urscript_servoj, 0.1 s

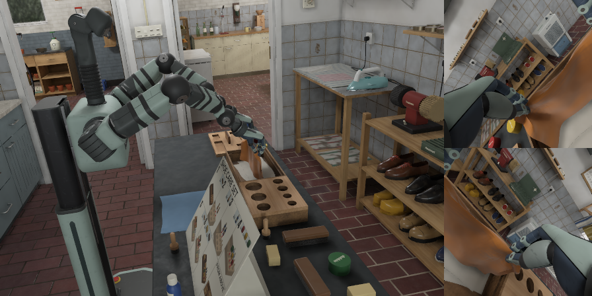R joints 123 6 44 87 44 10 -7, 628 -66 152, 13 0 -99, 99 -3 13, 0, tips 13 32 106, 19 43 106, 5 43 106, -11 38 102. L joints 125 14 40 91 36 10 -15, 634 110 155, 14 -1 -99, -99 4 -14, 0, tips 13 -33 106, 19 -44 106, 5 -43 106, -11 -39 103. Torso joints 703. Base. Camera 293 -1327 728, 14 91 -39, 98 -18 -8
servoj([2.1392, 0.1113, 0.7755, 1.5196, 0.7619, 0.1765, -0.1221]) # right
rq_move(255) # right
set_thumb([0.013, 0.032, 0.106]) # right
set_index([0.019, 0.043, 0.106]) # right
set_middle([0.005, 0.043, 0.106]) # right
set_ring([-0.011, 0.038, 0.102]) # right
servoj([2.1745, 0.2388, 0.6988, 1.5800, 0.6272, 0.1819, -0.2689]) # left
rq_move(255) # left
set_thumb([0.013, -0.033, 0.106]) # left
set_index([0.019, -0.044, 0.106]) # left
set_middle([0.005, -0.043, 0.106]) # left
set_ring([-0.011, -0.039, 0.103]) # left
set_torso([0.703])
set_base([0.000, 0.000, 0.0000])

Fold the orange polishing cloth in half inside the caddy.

servoj([2.1443, 0.1108, 0.7773, 1.5203, 0.7650, 0.1721, -0.1214]) # right
rq_move(254) # right
set_thumb([0.017, 0.069, 0.085]) # right
set_index([0.015, 0.022, 0.095]) # right
set_middle([0.004, 0.032, 0.099]) # right
servoj([2.1797, 0.2407, 0.6995, 1.5836, 0.6295, 0.1794, -0.2687]) # left
set_thumb([0.018, -0.070, 0.085]) # left
set_index([0.015, -0.022, 0.095]) # left
set_middle([0.005, -0.032, 0.099]) # left
set_ring([-0.011, -0.039, 0.102]) # left
set_base([0.000, 0.000, -0.0002])
